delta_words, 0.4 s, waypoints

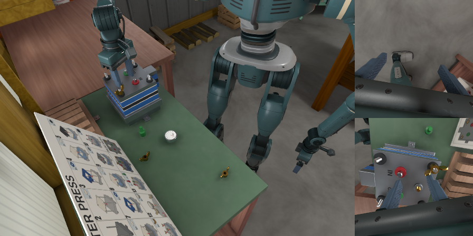R -215 498 621, 0 100 0, -52 0 -85, 52. L 521 1037 582, 0 100 1, -61 1 -80, 110. Camera 1533, -5 75 65, 100 7 0

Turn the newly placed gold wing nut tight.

R right 16 down 1 near 27 ccw 13 close 1 L right 0
